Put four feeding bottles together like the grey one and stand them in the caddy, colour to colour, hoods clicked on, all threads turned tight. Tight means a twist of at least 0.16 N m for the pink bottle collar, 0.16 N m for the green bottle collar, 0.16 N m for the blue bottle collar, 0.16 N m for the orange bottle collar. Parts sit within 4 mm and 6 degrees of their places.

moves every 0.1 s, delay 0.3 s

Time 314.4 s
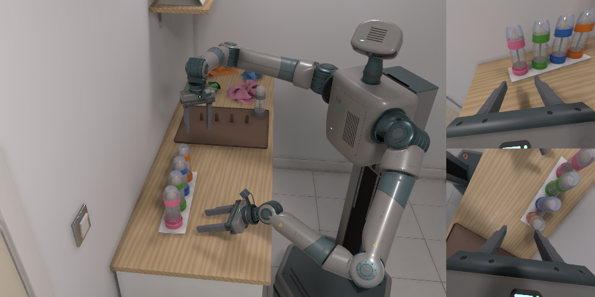C534 R481717607499600500406499465076e510667683 L485763523413542526529500596077e614748459

hold
hold
hold
hold
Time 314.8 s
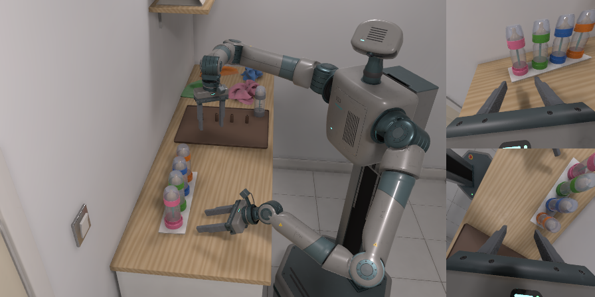C534 R491718612499600500406499465076e514667692 L485763523413543526529500596077e614748459

hold
hold
hold
hold
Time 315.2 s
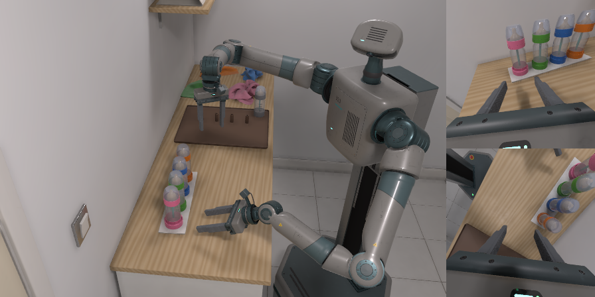C534 R491718612500600500406500465076e514667692 L485763523413542526529500596077e614748459

hold
hold
hold
hold
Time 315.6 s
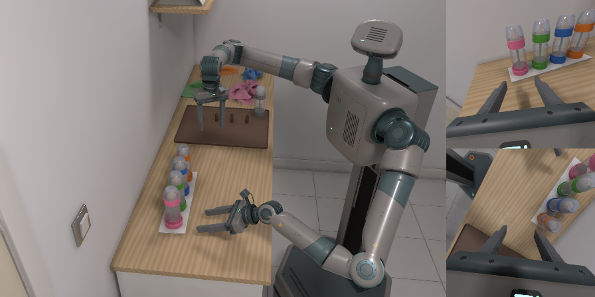C534 R491718612500600500406500465076e514667692 L485763523413542526529500596077e614748459

done
